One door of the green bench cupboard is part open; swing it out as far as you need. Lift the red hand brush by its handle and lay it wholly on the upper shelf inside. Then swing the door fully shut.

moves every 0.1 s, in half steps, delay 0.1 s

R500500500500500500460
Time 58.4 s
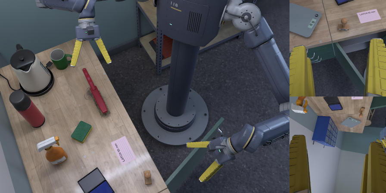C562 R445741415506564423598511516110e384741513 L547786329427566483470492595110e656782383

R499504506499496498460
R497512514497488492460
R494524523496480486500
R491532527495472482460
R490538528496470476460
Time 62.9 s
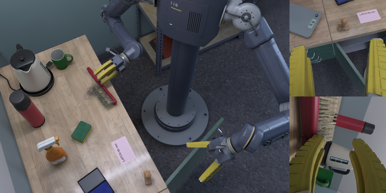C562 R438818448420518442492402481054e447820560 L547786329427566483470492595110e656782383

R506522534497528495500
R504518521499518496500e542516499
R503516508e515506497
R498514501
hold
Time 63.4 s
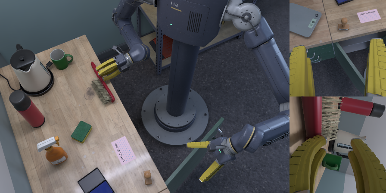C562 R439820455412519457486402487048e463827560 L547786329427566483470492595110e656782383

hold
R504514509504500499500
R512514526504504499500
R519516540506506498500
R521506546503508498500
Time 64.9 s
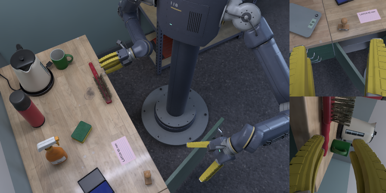C562 R441825470408522466481403487055e471823571 L547786329427566483470492595110e656782383

R488498570497490507500
R485496576497490507500e448412584
R484498578497490507500e443404578
R479498574497490507500
R478500565497490507500
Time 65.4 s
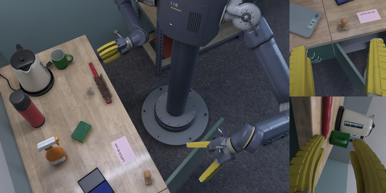C562 R437824488411516457488402487055e459804590 L547786329427566483471492595110e656782383

R474498555497492507500
R470500534499494506500
R468502516
R477502505499500503500
hold
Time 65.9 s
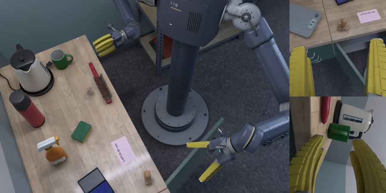C562 R430824498413512452493401488055e449786599 L547786329427566483470492595110e656782383

hold
hold
R494482502500496507500
R485462503498490516500e458464499
R467440497499484524500
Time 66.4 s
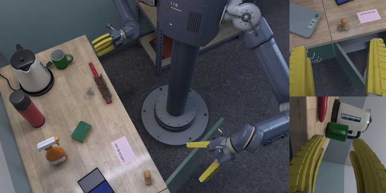C562 R429822498414508450497401489055e448785600 L547786329427566483470492595110e656782383

R454428487501480528500
R437434465503484519500
R427454443507490507500e410448454
R422484424512498492500e422480443
R425510415515506479500e443510442
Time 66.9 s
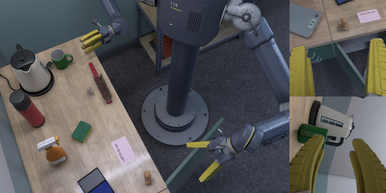C562 R414808490421498439513402486055e427768594 L547786329427566483470492595110e656782383

R435528416515512469500e466538444
R444536422516514466500e476552444
R457538430516514463500e484554446
R468536440516514463500e487554447
R482532450516512463500
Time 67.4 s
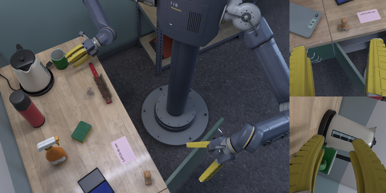C562 R399815470419528449484405473055e417777579 L547786329427566483470492595110e656782383

R492528458516510463500
R503522467516508463500
R510518475516508463500
R517516482516508463500
R522514486516508463500e494534451
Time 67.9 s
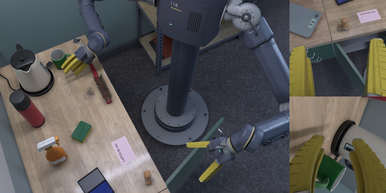C562 R398821461429559463453420463055e416789566 L547786329427566483470492595110e656782383

R529510490516508463500e492528451
R534508494516506463500
R538506499517506460500
R540504503517506460500
R545502507516506463500
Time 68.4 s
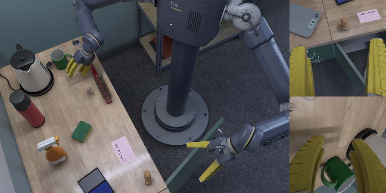C562 R406823459451584476428446457055e414795554 L547786329427566483470492595110e656782383

R550502510516506463500
R552500514518506462500
R556498516517506460500
R560496518515506461500
R561496520515506461500e478466488
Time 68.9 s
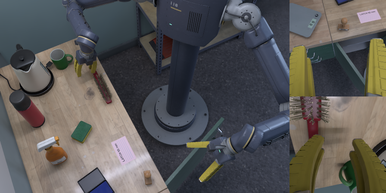C562 R420823462479597491413478455055e403785546 L547786329427566483470492595110e656782383

R551496519513504468500e486478493
R539496515511502476500e491484497
R523498509506502487500
hold
hold
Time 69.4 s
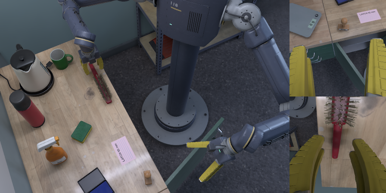C562 R429822465499600500410499457055e399779544 L547786329427566483470492595110e656782383

hold
R501518502
R503534501
R503546501
R500548500e531546511
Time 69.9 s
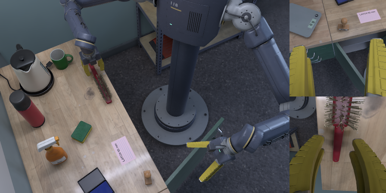C562 R430826465500600500410500457055e401782545 L547786329427566483470492595110e656782383

R501546502e533548510
R501542502
R500534500500500500500
R500528500
R500516500
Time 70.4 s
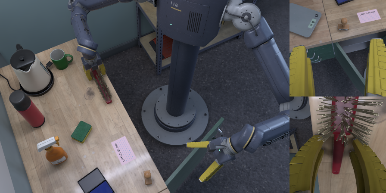C562 R430837465500600500410500457055e408792548 L547786329427566483470492595110e656782383

hold
hold
R500506500500500500490
R500504500500500500490
R500504500500500500490
hold
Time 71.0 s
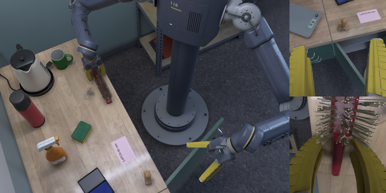C562 R430837465500600500410500457055e409793548 L547786329427566483470492595110e656782383

R500504500500500500490
R500504500500500500465
hold
hold
hold
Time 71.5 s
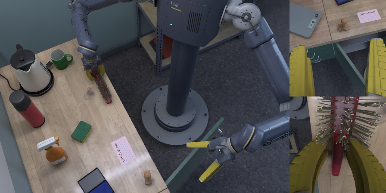C562 R430837465500600500410500457031e409793548 L547786329427566483470492595110e656782383

hold
hold
hold
R500500500
hold
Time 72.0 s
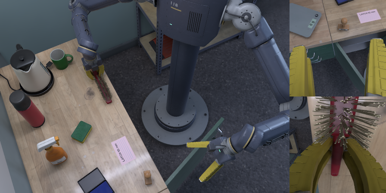C562 R430838465500600500410500457021e409793548 L547786329427566483470492595110e656782383

R500500500500500500504
hold
hold
R499498496497500507500
R496496491493500512500
R496492486492500517500
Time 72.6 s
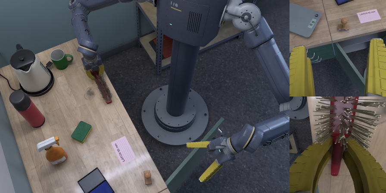C562 R430837465499600499410498457021e409793548 L547786329427566483470492595110e656782383

R495490484490500518500
R494490480488500522500
R494492480486500523500e521530491
R495490477486500526500e525536491
R494490476486500526500
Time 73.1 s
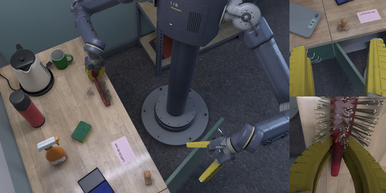C562 R428836461481598491412479458021e412797546 L547786329427566483470492595110e656782383

R494490473485500529500
R493492471485500529500
R495492470485500529500
R495492470484500527500
R498490471484500527500
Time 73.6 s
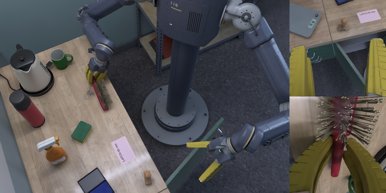C562 R427834454458588479420453462021e419807542 L547786329427566483470492595110e656782383

R498488471484498527500
R498486471483498528500
R499484472483498528500
R501480473481498526500
R502474475480496525500
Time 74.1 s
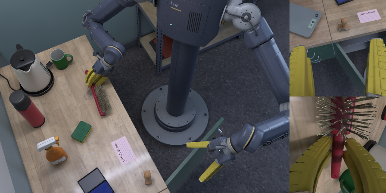C562 R426831447440573469433432469021e424813539 L547786329427566483470492595110e656782383

R504472476480496525500
R505470478480496525500
R507474481483498521500
R507480486487498516500
R506488491491498508500
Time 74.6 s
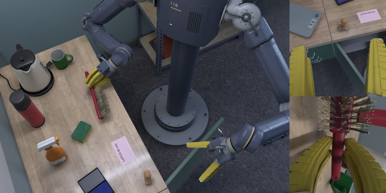C562 R427824440425550457453414481021e423813535 L547786329427566483470492595110e656782383

hold
hold
hold
hold
Re487490494
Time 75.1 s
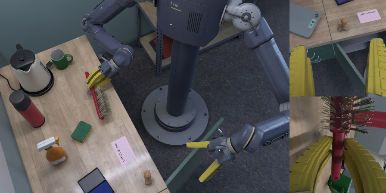C562 R428823439424546454457411483021e423813535 L547786329427566483470492595110e656782383

Re477482486
Re476480485 L500502500500500500460
R519498497496502501500 L509516506499502503460
R544498495494502502500 L520538516500502507460
R574500490494502502500 L535564528502504511500
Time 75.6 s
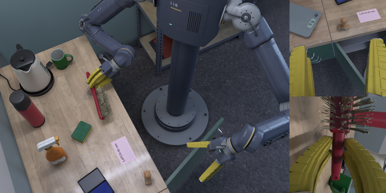C562 R430823439423545454457411485021e420811532 L548788330426565483471492595110e656782383

R591504486495500503500 L542582535503506515460
R602508481497498502500 L547592539503508515460
R603510478497494502500e578552454 L550596539502506513460
R602514477499490498500e562538452 L548594540502506511460e539540577
R599516476499488498500e554530455 L548596540503506508460
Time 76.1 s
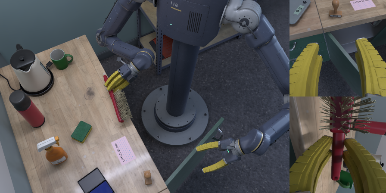C562 R454825435423542451459410486021e442828523 L559810339418557488477487597066e669793401

R599522476501486497500e558528460 L548594540503506505463
R597528473502486496500e555524464 L548594540
R588542471e556522466 L548594540503504501500
R576556470501498497500e557520470 L548596540
R561572470501506497500e557518474 L550596539502502499500
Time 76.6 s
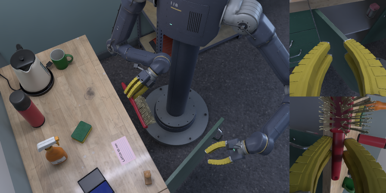C562 R476831429429545446459411481021e457835513 L570832348416554493482485597025e676800418

R548584471498514497500e560516478 L550594539
R534592471496520498500e559514481 L550592539
R520596472496524498500e561512479 L548592540501500502500
R509596473497526499500e561510477 L539578534
R502598475497528499500e562508474 L530560524
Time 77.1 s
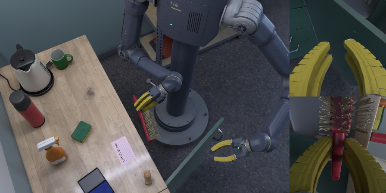C562 R488853421422544456457411488021e473839507 L583856359416553494483484597025e679805432

R496598476496530498500e562504467 L516534513
R492600477496532498500e562502460
R486598475494532499500e557496448
R484596472496528498500
R479594468496524498500
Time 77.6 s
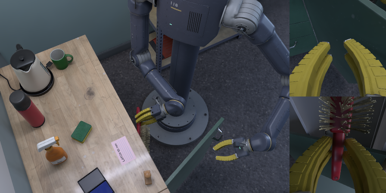C562 R486881414411542481457410504021e490840497 L587864362416553494483484597025e679807436

R475592466498520497500
R466586463499514496500
R460580457499508496500
R459562460499502496500
R465542465501496494500
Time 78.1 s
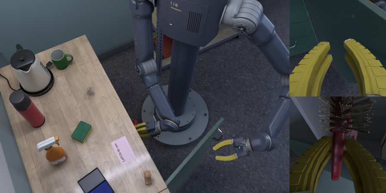C562 R478904404409542493457410510021e498835476 L587864362416553494483484597025e679806436

R475522480 L501500502
hold
hold
R500500500
hold
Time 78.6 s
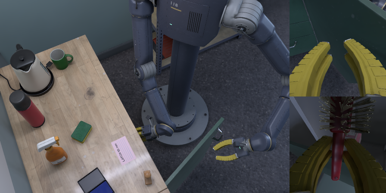C562 R474908400411545492455411508021e497832469 L587864362416553494483484597025e679806436

hold
R484506487500494500500e482494488
R465514472502486499500
R448516460502478496500
R443516456502472492500
